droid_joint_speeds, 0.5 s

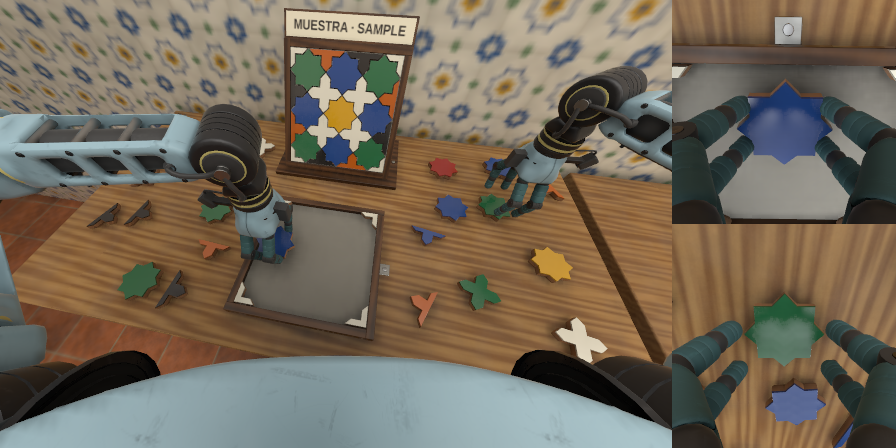R joints 111 75 -110 104 -84 90 34, 445 -378 46, -1 0 -100, -99 10 1, 62, tips 19 -39 131, 19 39 131, -19 39 131, -19 -39 131. L joints 102 48 -95 133 -81 88 74, 329 120 54, 0 1 -100, 98 -18 -1, 50, tips 19 34 131, 19 -32 131, -19 -32 131, -19 34 131. Torso joints 573. Base. Head 0 57. Camera 123 -1 439, 54 0 -84, 0 -100 0

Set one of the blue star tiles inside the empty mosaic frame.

[-0.08, 0.03, -0.03, 0.02, -0.06, -0.11, 0.02, 0.44, 0.000, 0.000, 0.000, 0.000, 0.000, 0.000, 0.000, 0.000, 0.000, 0.000, 0.000, 0.000, -0.07, 0.02, -0.07, 0.01, -0.12, -0.06, -0.02, 0.68, 0.000, 0.000, 0.000, 0.000, 0.000, 0.000, 0.000, 0.000, 0.000, 0.000, 0.000, 0.000, 0.000, 0.000, 0.000, 0.000, 0.00, 0.00]
